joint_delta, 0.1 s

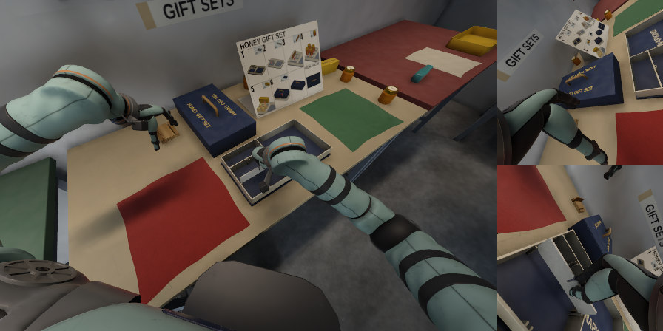R joints 56 16 -47 107 55 -102 49, 478 61 60, 20 -11 -97, 64 77 4, 0, tips 12 33 104, 17 43 106, 1 42 104. L joints 21 87 3 130 96 -91 74, 446 340 184, 0 0 -100, -100 0 0, 81, tips 13 10 103, 18 -89 104, 3 -90 105. Torso joints 200. Base. Camera 164 20 509, 56 16 -82, 22 -97 -4

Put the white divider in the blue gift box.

R495500496498492507497500t502527486i498480489m502492496 B500500500
